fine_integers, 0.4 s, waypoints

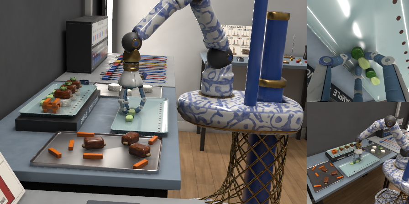R 419 292 25, 0 0 -100, -49 87 0, 37, tips 0 -26 146, 23 14 146, -21 14 146. Base. Camera 290 1780 450, 3 -97 -26, -100 -4 5
41859,29165,2483,-8004,30352,68,3656,0,-2647,14645,2325,1362,14645,-2145,1367,14576,0,0,0

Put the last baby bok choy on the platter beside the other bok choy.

41857,29181,2928,-8002,30350,63,4086,0,-2846,14649,2423,1399,14631,-2394,1420,14628,3,12,3
